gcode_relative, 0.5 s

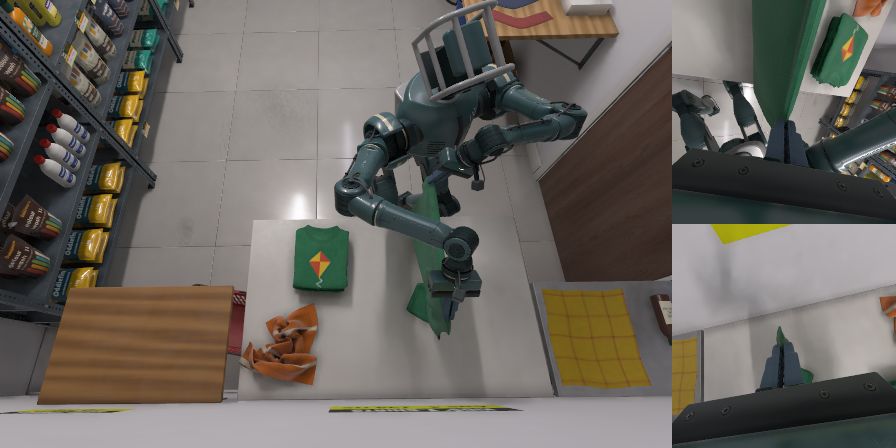R 597 -370 275, 52 -27 -81, -46 -89 0, 4. L 261 -184 273, -22 -41 -88, -41 -78 47, 3. Base. Camera 605 -670 1182, -36 17 -92, 47 88 -2

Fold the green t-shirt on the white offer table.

T1 G91 G1 X2.3 Y8.3 Z-10.0 A0.0 B0.0 C0.0 S0.0
T2 G91 G1 X2.4 Y8.7 Z-11.4 A0.7 B-0.2 C0.1 S0.0
